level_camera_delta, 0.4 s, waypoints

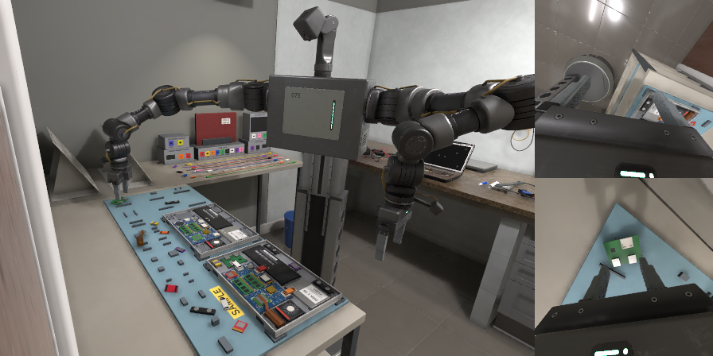R -603 513 1235, -8 99 13, 10 -12 99, 52. L 339 411 708, 0 100 0, -68 0 -74, 110. Base. Camera 570, 2 32 95, 100 -5 0

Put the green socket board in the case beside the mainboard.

R497526504501500502500 L500500500 B500500500
